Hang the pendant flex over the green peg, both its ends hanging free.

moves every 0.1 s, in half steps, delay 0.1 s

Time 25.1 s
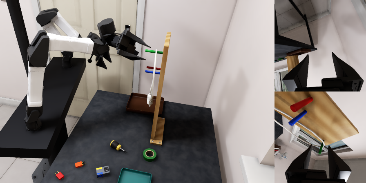C536 R522600455574493433538422549054 L465686583583552480534480592075

R368472489
R398482492
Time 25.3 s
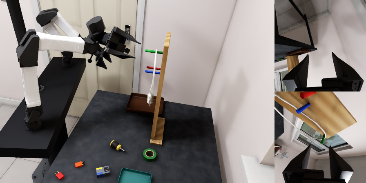C536 R511597455574492433536420549059 L465686583583552480534480592075

R435490494
hold
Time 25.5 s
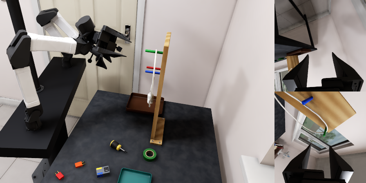C536 R503596455573491432535419548059 L465686583583552480534480592075

R477496492
hold
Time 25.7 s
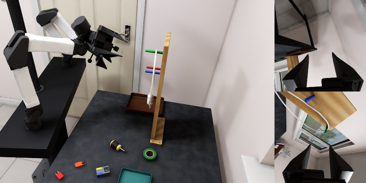C536 R502597455572492432535420548059 L465686583583552480534480592075

hold
hold
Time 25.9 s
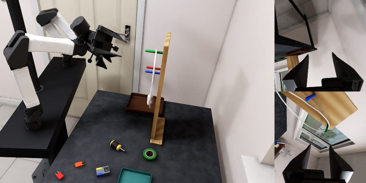C536 R502596455572491431536419547059 L465686583583552480534480592075

hold
hold
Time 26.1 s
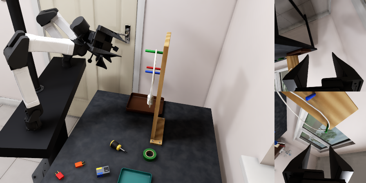C536 R501596454572491431536419547059 L465686583583552480534480592075

hold
hold
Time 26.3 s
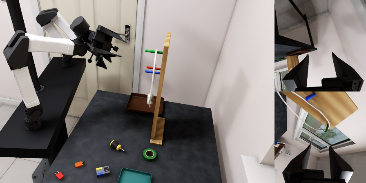C536 R501596454572491431536419547059 L465686583583552480534480592075

hold
hold
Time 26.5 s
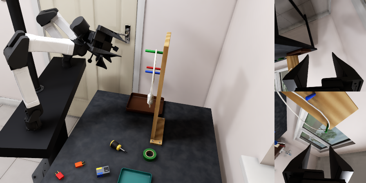C536 R501596454572491431536419547059 L465686583583552480534480592075

hold
hold
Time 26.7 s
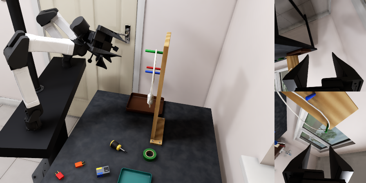C536 R501596454572491431536419547059 L465686583583552480534480592075

hold
hold
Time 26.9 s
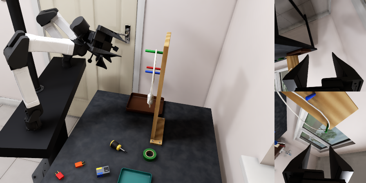C536 R501596454572491431536419547059 L465686583583552480534480592075

hold
hold
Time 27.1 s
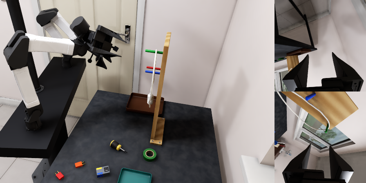C536 R501596454572491431536419547059 L465686583583552480534480592075

done
